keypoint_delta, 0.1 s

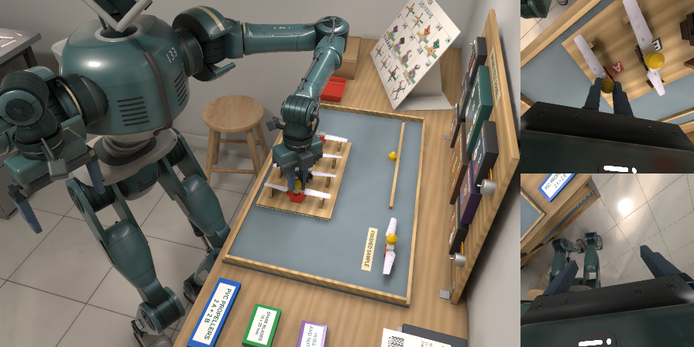R -342 530 554, 0 100 0, -66 0 -75, 110. L 68 740 833, 1 100 1, 89 -1 46, 20. Base. Camera 1589, -2 65 76, 100 3 0

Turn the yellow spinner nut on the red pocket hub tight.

R500500500 L500501500482500490518500510 B500500500
